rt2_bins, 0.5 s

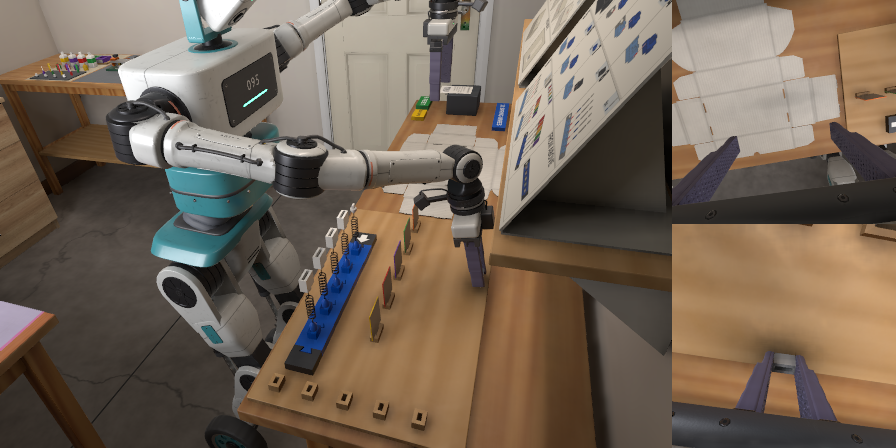R 638 -40 30, 21 1 -98, -5 100 0, 29. L 466 362 284, 0 0 -100, 0 -100 0, 128. Base. Camera 692 -838 700, -35 75 -56, 93 37 -8

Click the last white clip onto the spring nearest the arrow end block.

0 93 128 172 128 128 128 216 128 128 128 128 128 128 0 128 128 128
